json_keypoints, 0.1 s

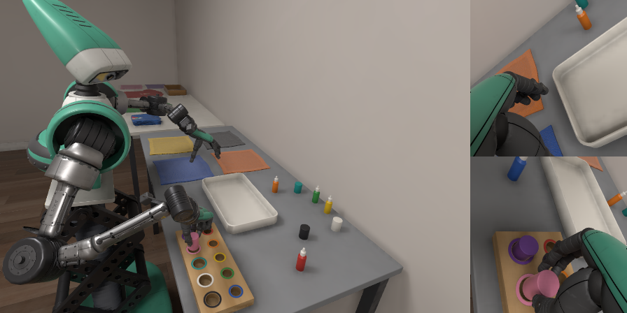R 268 -359 891, -1 -1 -100, 67 75 -1, 25, tips 15 25 124, 24 65 126, 6 66 125, -10 42 56, -22 42 51. L 431 0 965, 0 0 -100, -100 0 0, 96, tips 15 12 123, 21 -106 124, 4 -106 125, -13 -107 122, -28 -104 102. Base. Camera 103 -945 1446, 40 81 -43, 90 -42 5
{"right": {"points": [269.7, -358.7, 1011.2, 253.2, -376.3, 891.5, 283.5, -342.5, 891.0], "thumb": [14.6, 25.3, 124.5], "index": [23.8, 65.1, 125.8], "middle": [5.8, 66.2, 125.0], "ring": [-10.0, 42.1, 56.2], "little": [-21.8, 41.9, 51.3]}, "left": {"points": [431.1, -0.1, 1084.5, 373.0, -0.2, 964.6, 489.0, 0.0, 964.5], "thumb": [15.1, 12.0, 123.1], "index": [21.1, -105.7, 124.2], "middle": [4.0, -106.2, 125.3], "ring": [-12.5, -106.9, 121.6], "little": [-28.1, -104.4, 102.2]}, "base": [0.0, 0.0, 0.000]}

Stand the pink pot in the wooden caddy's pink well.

{"right": {"points": [270.2, -358.7, 1009.4, 258.1, -371.0, 889.7, 278.7, -348.0, 889.2], "thumb": [16.6, 41.1, 120.6], "index": [22.3, 55.4, 122.9], "middle": [5.6, 61.1, 123.6], "ring": [-10.4, 41.6, 56.7], "little": [-21.5, 41.9, 51.2]}, "left": {"points": [430.9, 0.0, 1084.5, 372.9, -0.1, 964.5, 488.9, 0.0, 964.5]}}
